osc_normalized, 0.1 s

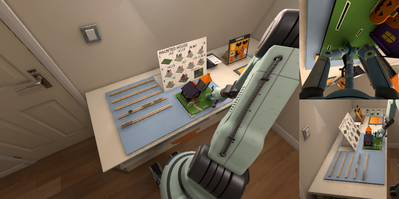R 277 -421 51, 45 -15 -88, 89 1 46, 2, tips 0 -9 146, 7 6 146, -6 6 147. Base. Camera 37 178 709, 51 -26 -82, -45 -89 0

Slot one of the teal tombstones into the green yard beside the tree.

[0.001, 0.002, 0.001, 0.000, 0.000, 0.000, 0.99, 0.000, -0.044, 0.013, 0.044, 0.025, 0.016, -0.047, 0.025, 0.016, 0.000, 0.000, 0.000]
